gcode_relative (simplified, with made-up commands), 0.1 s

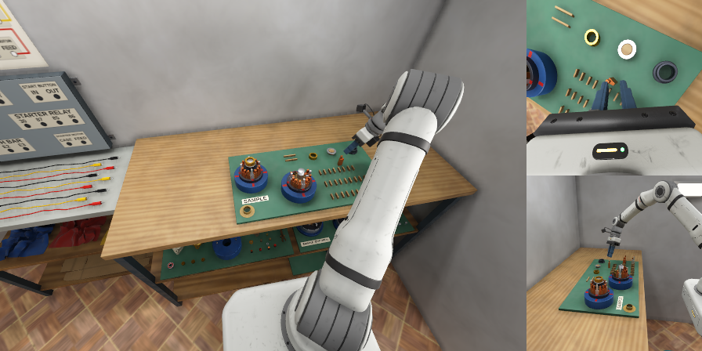R 598 -319 95, 21 35 -91, 56 -81 -18, 20. Base. Camera 1 136 680, 66 -11 -74, -17 -99 0

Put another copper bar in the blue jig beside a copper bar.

G91 G1 X-0.6 Y1.2 Z0.6 A-2.0 B2.5 C-4.9 S19.9
